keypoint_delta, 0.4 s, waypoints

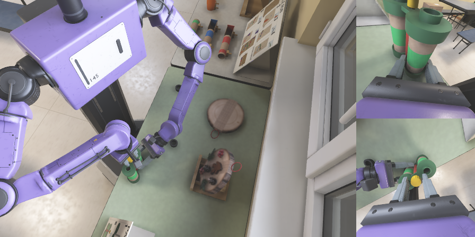R -205 895 328, 0 100 0, -63 0 -77, 36. L -200 1019 359, -72 42 -55, -60 0 80, 51. Base. Camera 1041, -2 87 49, 100 2 0

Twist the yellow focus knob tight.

R500500500446499510552499490 L500500500506499492494499508 B500500500
